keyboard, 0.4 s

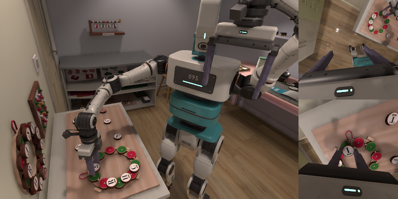R -224 662 534, 0 100 0, 7 0 100, 48. L 238 209 456, 0 100 0, -82 0 57, 128. Base. Camera 745, 2 49 87, 100 -4 0

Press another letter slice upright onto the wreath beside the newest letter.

R> d20 f13 s29 e2 x10
